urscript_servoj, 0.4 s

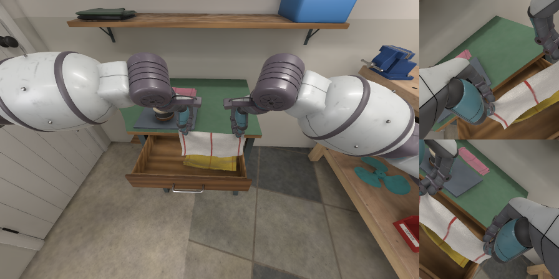R joints 100 45 -60 129 51 -95 62, 650 -85 873, -4 -1 -100, 99 16 -5, 0, tips 22 52 151, 30 69 154, 6 68 153. L joints 121 51 -84 129 56 -83 73, 657 104 871, -4 1 -100, -99 11 4, 0, tips 22 -51 150, 30 -70 154, 7 -69 153. Torso joints 289. Base. Head 2 46. Camera 256 3 1239, 69 2 -72, 3 -100 0
servoj([1.7501, 0.7774, -1.0536, 2.2540, 0.8825, -1.6609, 1.0874]) # right
rq_move(255) # right
set_thumb([0.022, 0.052, 0.151]) # right
set_index([0.030, 0.069, 0.154]) # right
set_middle([0.006, 0.068, 0.153]) # right
servoj([2.1097, 0.8865, -1.4696, 2.2501, 0.9763, -1.4430, 1.2675]) # left
rq_move(255) # left
set_thumb([0.022, -0.051, 0.150]) # left
set_index([0.030, -0.070, 0.154]) # left
set_middle([0.007, -0.069, 0.153]) # left
set_torso([0.289])
set_base([0.000, 0.000, 0.0000])
set_head([0.0346, 0.8021])

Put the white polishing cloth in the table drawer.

servoj([1.6796, 0.7935, -1.0887, 2.3145, 0.8087, -1.6477, 1.1316]) # right
set_thumb([0.024, 0.068, 0.144]) # right
set_index([0.029, 0.056, 0.149]) # right
set_middle([0.006, 0.065, 0.151]) # right
servoj([2.0472, 0.9099, -1.5046, 2.3131, 0.8931, -1.4351, 1.3182]) # left
set_thumb([0.023, -0.066, 0.145]) # left
set_index([0.030, -0.058, 0.149]) # left
set_middle([0.007, -0.065, 0.151]) # left
set_torso([0.288])
set_base([0.000, 0.000, 0.0001])
